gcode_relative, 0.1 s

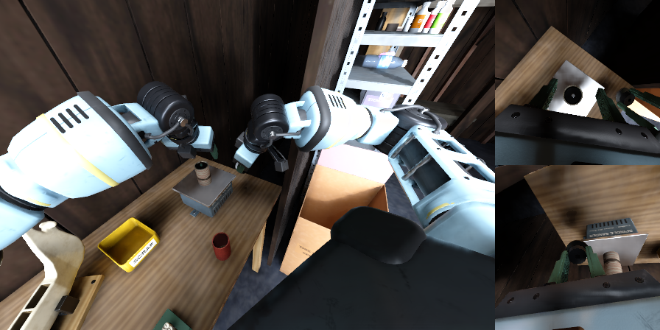R 512 -256 155, 46 1 -89, -40 90 -20, 31. L 586 -155 190, 41 -31 -86, -61 -79 -1, 73. Base. Camera 180 -47 481, 64 -43 -64, -56 -83 0

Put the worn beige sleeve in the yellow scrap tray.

T1 G91 G1 X0.0 Y0.0 Z0.0 A0.0 B0.0 C0.0 S0.0
T2 G91 G1 X0.0 Y-0.1 Z-4.5
